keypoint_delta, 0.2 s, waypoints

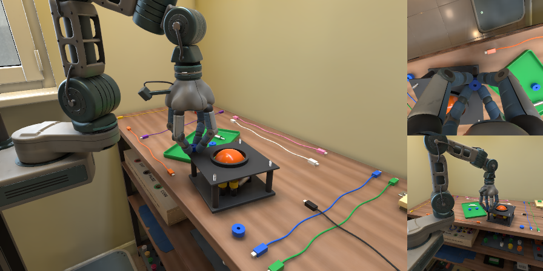R -36 246 537, 0 100 0, 47 0 88, 19, tips 0 -19 157, 18 0 157, 0 19 157, -20 0 157. Base. Camera 345, -1 38 92, 100 3 0

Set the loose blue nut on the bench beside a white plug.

R502499500528501511470501486t500510495i482500490m500481490r518500490 B500500500
